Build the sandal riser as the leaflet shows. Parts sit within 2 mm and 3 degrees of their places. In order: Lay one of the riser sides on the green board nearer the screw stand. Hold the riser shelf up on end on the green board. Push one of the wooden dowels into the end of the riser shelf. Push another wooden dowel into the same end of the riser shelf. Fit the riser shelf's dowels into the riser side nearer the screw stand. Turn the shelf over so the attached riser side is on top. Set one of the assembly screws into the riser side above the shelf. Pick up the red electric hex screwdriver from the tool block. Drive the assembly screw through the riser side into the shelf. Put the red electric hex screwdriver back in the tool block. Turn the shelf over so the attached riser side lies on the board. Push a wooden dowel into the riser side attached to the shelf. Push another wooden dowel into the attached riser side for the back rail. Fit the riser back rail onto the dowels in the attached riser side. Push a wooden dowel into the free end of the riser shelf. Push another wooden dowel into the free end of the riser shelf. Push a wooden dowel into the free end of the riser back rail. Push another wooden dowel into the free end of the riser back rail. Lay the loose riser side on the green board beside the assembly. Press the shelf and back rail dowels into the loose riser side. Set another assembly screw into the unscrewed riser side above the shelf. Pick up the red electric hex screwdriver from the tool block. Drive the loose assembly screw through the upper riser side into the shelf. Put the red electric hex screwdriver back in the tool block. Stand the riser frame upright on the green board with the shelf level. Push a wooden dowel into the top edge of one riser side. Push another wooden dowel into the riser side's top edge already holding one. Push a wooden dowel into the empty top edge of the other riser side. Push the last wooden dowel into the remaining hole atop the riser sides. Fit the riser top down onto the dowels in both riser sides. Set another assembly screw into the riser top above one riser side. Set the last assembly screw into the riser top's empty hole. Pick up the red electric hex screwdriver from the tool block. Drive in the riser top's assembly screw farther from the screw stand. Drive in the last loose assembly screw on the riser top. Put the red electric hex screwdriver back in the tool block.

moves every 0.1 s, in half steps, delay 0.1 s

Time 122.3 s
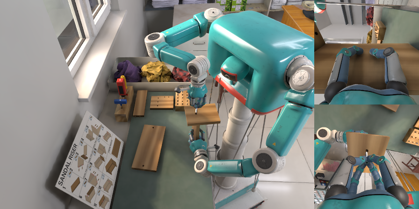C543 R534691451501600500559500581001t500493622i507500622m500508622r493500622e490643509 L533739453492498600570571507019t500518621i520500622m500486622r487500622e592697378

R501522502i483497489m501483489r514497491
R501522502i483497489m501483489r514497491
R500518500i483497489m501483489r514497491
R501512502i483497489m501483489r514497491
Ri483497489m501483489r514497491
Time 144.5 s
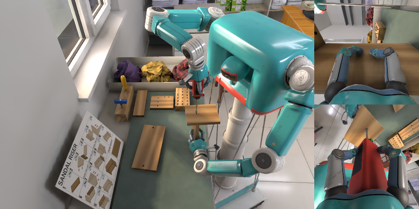C543 R537663452518597518506481598036t500467622i538500622m500517622r489500622e493611506 L533739453493498600570571507019t500518621i520500622m500486622r487500622e591697378

R500512500i452503472r540502455 Li458498462m501541451r537498466
Ri452503471r540502455 Li458498462m501541451r537498466
R498514501i452503472r540502455 Li458498462m501541451r537498466
R498514501i452503472r540502455 Li458498462m501541451r537498466
Ri452503472r540502455 Li458498462m501541451r537498466
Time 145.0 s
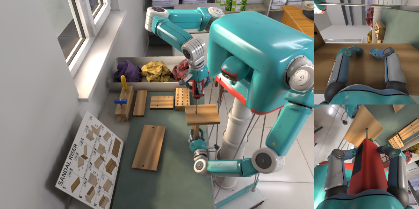C543 R537664452518597518506481598036t500467622i538500622m500517622r489500622e493611506 L533739453493498600570571507019t500518621i520500622m500486622r487500622e591697378

R498516501i452503472r540502455 Li458498462m501541451r537498466
Ri452503472r540502455 Li458498462m501541451r537498466
R498516501t500534481r539500458 Li458498462m501541451r537498466
R498518501 Li458498462m501541451r537498466
Li458498462m501541451r537498466
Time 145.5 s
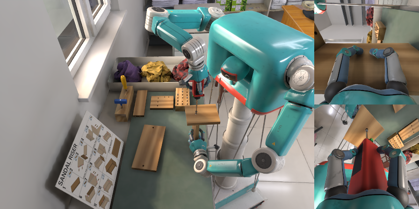C543 R537664452518597518506481598036t500467622i538500622m500517622r489500622e493611506 L533739453493498600570571507019t500518621i520500622m500486622r487500622e591697378

R498518501 Li458498462m501541451r537498466
R498520501 Li458498462m501541451r537498466
Li458498462m501541451r537498466
R498520501 Li458498462m501541451r537498466
R498520501 Li458498462m501541451r537498466
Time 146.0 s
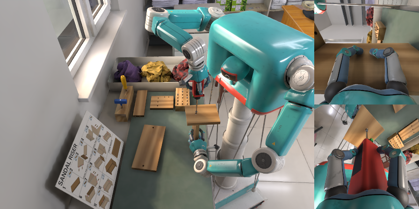C543 R537664452518597518506481598036t500468622i538500622m500517622r489500622e493611506 L533739453493498600570571507019t500518621i520500622m500486622r487500622e591697378

R498522501 Li458498462m501541451r537498466
Li458498462m502541451r537498466
R498522501 Li458498462m502541451r537498466
R498522501 Li458498462m502541451r537498466
R498522501 Li458498462m502541451r537498466
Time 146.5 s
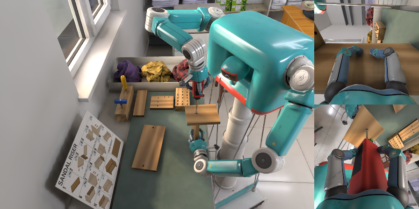C543 R537664452518597518506481598036t500468622i538500622m500517622r489500622e493612506 L533739453493498600570571507019t500518621i520500622m500486622r487500622e591697378

R498524501 Li458498462m502541451r537498466
Li458498462m502541451r537498466
R498524501 Li458498462m502541451r537498466
Li458498462m502541451r537498466
Li458498462m502541451r537498466
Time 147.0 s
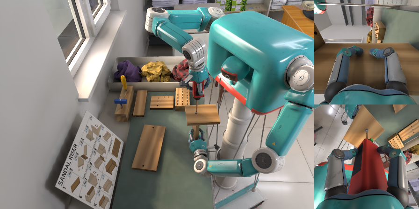C543 R537665452518597518505481598036t500468622i538500622m500517622r489500622e493612506 L533739453493498600570571507019t500518621i520500622m500486622r487500622e591697378

Li458498462m502541451r537498466
Li458498462m502541451r537498466
Li458498462m502541451r537498466
Li458498463m502541451r537498466
Li458498463m502541451r537498466
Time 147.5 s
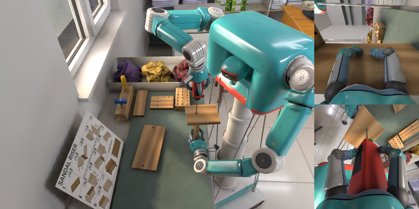C543 R537665452518597518505481598036t500468622i538500622m500517622r489500622e493612506 L533739453493498600570571507019t500518621i520500622m500486622r487500622e591697378

Li458498463m502541451r537498466
Li458498463m502541451r537498466
Li458498463m502541451r537498466
Li458498463m502541451r537498466
Li458498463m502541451r537498466
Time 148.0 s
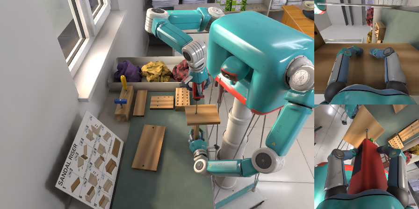C543 R537666452518597518505481598036t500468622i538500622m500517622r489500622e493612506 L533739453493498600570571507019t500518621i520500622m500486622r487500622e591697378

Li458498463m502541451r537498467
Li458498463m502541451r537498467
Li458498463m502541451r537498466
Li458498463m502541451r537498466
Lt501474483i458498463m502541451r537498466
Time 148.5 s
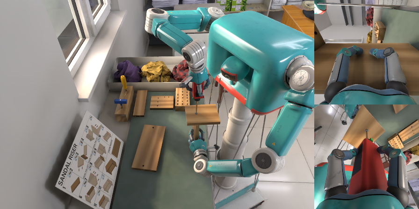C543 R537666452518597518505481598036t500468622i538500622m500517622r489500622e493613506 L533739453493498600570571507019t500518621i520500622m500486622r487500622e591697378

Li458498463m502541451r537498466
Li458498463m502541451r537498467
Li458498463m502541451r537498467
Li458498463m502541451r537498467
Li458498463m502541451r537498466
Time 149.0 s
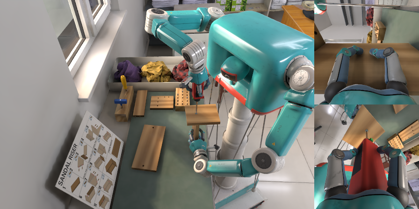C543 R537667452518597518504481598036t500468622i538500622m500517622r489500622e493613506 L533739453493498600570571507019t500518621i520500622m500486622r487500622e591697378

Li458498463m502541451r537498466
Li458498463m502541451r537498466
Lt501474483i458498463m502541451r537498466
Lt501474483i458498463m502541451r537498466
Li458498462m502541451r537498466
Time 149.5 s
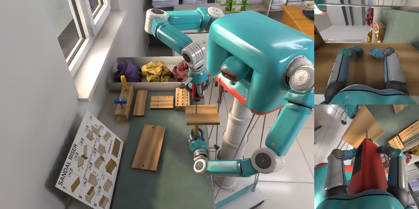C543 R537667452518597518504480598036t500468622i539500622m500517622r489500622e493613506 L533739453493498600570571506018t500518621i520500622m500486622r486500622e591697378

Li458498463m502541451r538498466
Lt501475484i458498463m502541451r538498465
Lt501475484i458498463m502541451r538498465
Lt501475484i458498463m502542450r538498464
Lt501475484i458498464m502542451r538498464
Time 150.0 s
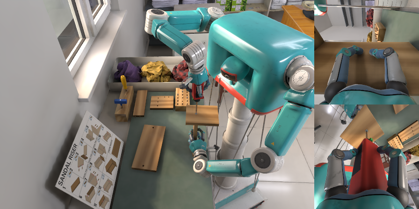C543 R537668452518597519503480598036t500468622i539500622m500517622r489500622e493613506 L534739453495498600570572505018t500518621i520500622m500486622r486500622e590696379

Lt501475484i458498463m502542450r538498464
Lt501475484i458498463m502542450r538498464
Lt501475484i458498463m502542450r538498464
Li458498464m502542451r538498464
Li458498464m502542451r538498464
R500504500 Li458498464m502542451r538498464
R500508500 Li458498464m502542451r538497464
R500512500 Li458498464m502542451r538497464
R500516500 Li458497464m502542451r538497464
R500518500 Lt501475485i458497464m502542450r538497464
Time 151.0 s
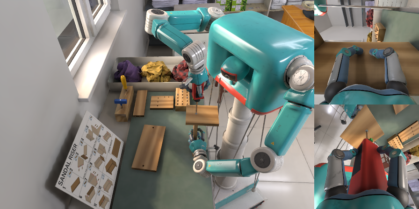C543 R537668452517597518503481598036t500468622i539500622m500517622r489500622e493613506 L534739453495498600570572505018t500518621i520500622m500486622r486500622e590696379

R500520500 Lt501475485i458497464m502542450r538497463
Li458497464m502542450r538497463
R498522501 Li458497464m502542450r539497463
Li458497464m501542450r539497463
Li458497464m501542450r539497463
Li458497464m501542450r539497463
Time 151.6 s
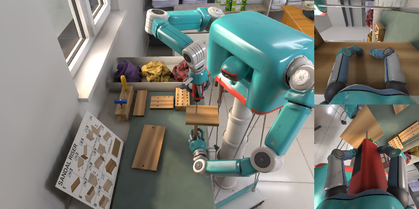C543 R537668452517597518503481598036t500468622i539500622m500517622r489500622e493613506 L534739453495498600570572505018t500518621i520500622m500486622r486500622e590696379

Lt501476485i458497464m501542450r539497463
Li458497464m501542450r539497463
Li458497464m501542450r539497463
Li458497464m501542450r539497463
Li458497464m501542450r539497463
Li458497464m501542450r539497463
R498520501 Li458497464m501542449r539497462
R498518501 Li458497464m501542449r539497462
R498512501 Li458497464m501542449r539497462
R498506501500510500500 Li458497465m501542450r539497463
R500500500500506500500 Li458497465m501542450r539497463
R501496502499504498500 Li458497464m501542449r539497462
R501492502499500498500 Li458497464m501542449r539497462
R500490503500496500500 Lt501476486i458497465m501542450r539497462
R498490501500498500500 Li458497465m501541450r539497462
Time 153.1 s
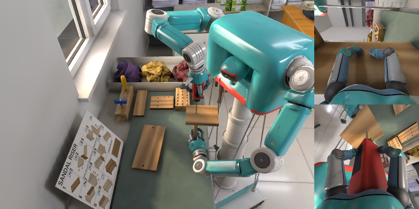C543 R537667452517597519500481598036t500467622i539500622m500517622r489500622e493613506 L534739453495498600570571505018t500518621i520500622m500486622r486500622e590696379

R500488500498496501500 Li458497465m501541450r538497463
R501488502498496501500 Li458497465m501541450r538497463
R501486502498496501500 Li458497465m501541450r538497463
Li458497465m501541450r538497463
Li458497464m501541450r538497463
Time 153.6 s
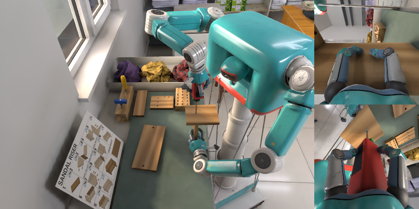C543 R537666453516597520493481598036t500467622i538500622m500516622r489500622e493613505 L533739453494498600570571506018t500518621i520500622m500486622r487500622e591696378

Li458497464m501541450r538497463
Li458497463m501541450r538497463
Lt501475484i458497463m501541450r538497463
Li458497463m501541450r538497463
R501496502500498500500 Li458497463m501541450r538497463
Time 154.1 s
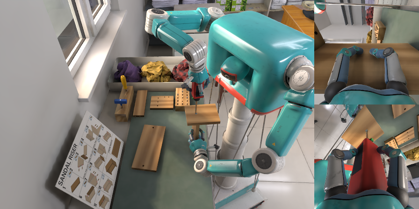C543 R536666453515597520493481598036t500467622i538500622m500516622r489500622e493613505 L533739454492498600570571507019t500519622i520500623m500486622r487500622e591697378

R501490502 Li458497463m501541450r538497463
R497480503502500499500 Li458497463m502541450r538497463
R486464511502502496500 Li458497463m502541450r538497463
R469456525502506493500 Li458497463m502541450r538497463
R443460547502510490500 Li458497463m502541450r538497463
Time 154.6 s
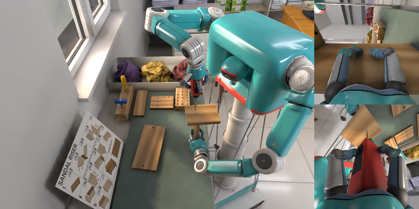C543 R535661454518596521493480598036t500467622i538500622m500516622r489500622e493612507 L533739453492498600570571507019t500519622i520500623m500486622r487500622e592697378

R422472566503512487500e468500593 Li458497463m502541450r538497463
R410490579503510487500e470508605 Lt501475485i458497463m502541451r538497464
R405506583502510490500 Lt501475485i458497463m502541451r538497464
R408520583503510495500 Li458497463m502541451r538497464
R409528582503508497500 Li458497463m502541451r538497464
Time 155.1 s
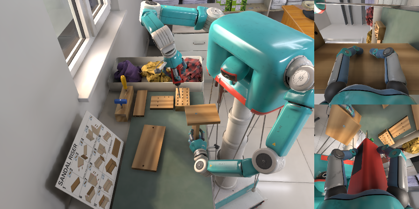C543 R512659473529593520501479598036t500467622i538500622m500516622r489500622e485613531 L533739454492498600570571507019t500519622i520500623m500486622r487500622e592697378

R409534582503506500500 Li458497463m502541451r538497463
R411538581501506502500 Li458497463m502541451r538497463
R412544579501506502500i452499472r539499458 Li458497463m502541451r537497463
R414546578501506504500i452499472r539499458 Li458497463m502541451r537497463
R414548578501506504500i452499472r539499458 Li458497463m502541451r537497463
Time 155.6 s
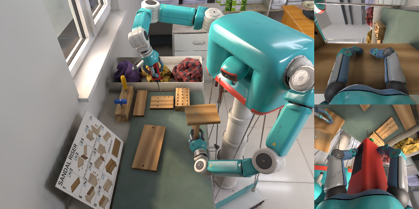C543 R488670495531593520508477597036t500467622i538500622m500516622r489500622e485620554 L533739454492498600570571507019t500519622i520500623m500486622r487500622e592697378

R414550575501506504500i452499472r539499458 Li458497463m502541451r537497464
R414552575499506506500i452499472r539499458 Li458497463m502541451r537497464
R414554575499504506500i452498472r539499458e511516535 Lt501475484i458497462m502541451r537497463
R417556576499504506500i452498472r539499458e507516525 Lt501475484i458497462m502541451r537497463
R417556573501504507500i452498472r539499458 Li458497463m502541452r537497464
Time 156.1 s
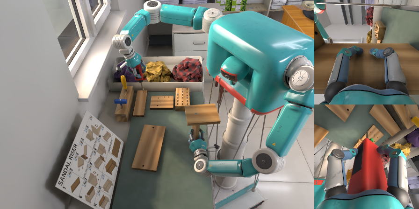C543 R464685515528594518514478596036t500467622i538500622m500516622r489500622e487626567 L533739454492498600570571507019t500519622i520500623m500486622r487500622e592697378

R417556573501504507500i452498472m500460463r539499458 Li458497463m502541452r537497464
R417558573501504507500i452498472r539499458 Li458497463m502541452r537497464
R419560571498504507500i452498472r539499458 Li458497463m502541452r537497464
R422560566498504507500i452498472r539499458 Li458497463m502541452r537497464
R436556555499502506500i452498472r539499458 Li458497463m502541452r537497464
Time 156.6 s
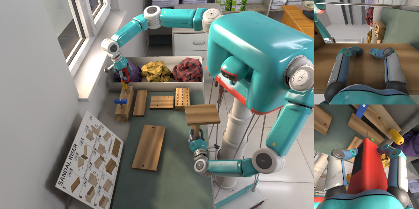C543 R442702535524596516519479596036t500467622i538500622m500516622r489500622e487634567 L533739454492498600570571507019t500519622i520500623m500486622r487500622e592697378

R452548539i452498472r539499458 Li458497463m502541452r537497464
R472532520500500503500i452498472r539499458 Li458497463m502541452r537497464
R489518506i452498472r539498458 Li458497463m502541452r537497464
R497504500500500503500i452498472r539498458 Li458497463m502541452r537497464
Ri452498472r539498458 Li458497463m502541452r537497464
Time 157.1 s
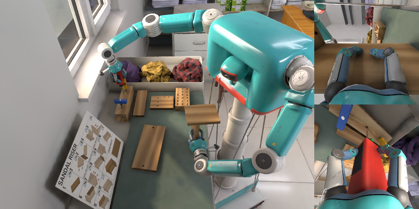C543 R433712543522596516520479596036t500467622i538500622m500516622r489500622e486642561 L533739454492498600570571507019t500519622i520500623m500486622r487500622e592697378

Ri452498472r539498458 Li458497463m502541452r537497464
R502496499i452498472r539498458 Li458497463m502541452r537497464
Ri452498472r539498458 Li458497463m502541452r537497464
R500502500i452498472m499460463r539498458 Li458497463m502541452r537497464
R500510500i452498472m499460463r539498458 Li458497463m502541452r537497464
R500522497i452497472m499460463r539498458 Li458497463m502541452r537497464
R500528497i452497472m499460463r539498458 Li458497463m502541452r537497464
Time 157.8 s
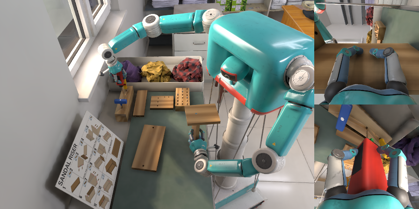C543 R433714542522596516520480596036t500467622i538500622m500516622r489500622e486643560 L533739453492498600570571507019t500519622i520500623m500486622r487500622e592697378

R502528499i452497472m499460463r539498458 Li458497463m502541452r537497464
R501522502i452497472m499460463r539498458 Li458497463m502541452r537497464
R501516502i452497472m499460463r539498458 Lt501475484i458497462m502541452r537497464
R501518502i452497472r539498458 Lt501475484i458497462m502541452r537497464
R501518502i452497472r539498458 Lt501475484i458497462m502541452r537497464
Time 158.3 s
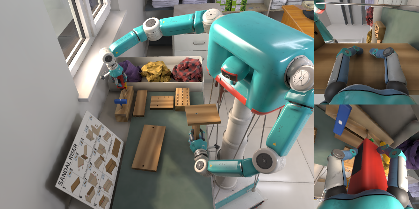C543 R432719542521596516521480596036t500467622i538500622m500516622r489500622e486646558 L534739453492498600570571507019t500519622i520500623m500486622r487500622e592697378

Ri452497472r539498458 Lt501475484i458497462m502541452r537497464
Ri452497472m499460464r539498458 Lt501475484i458497461m502541452r537497464
Ri452497472m499460464r539498458 Lt501475484i458497462m502541452r537497464
Ri452497472m499460464r539498458 Lt501475484i458497462m502541452r537497464
Ri452497472m499460464r539498458 Lt501475484i458497462m502541452r537497464
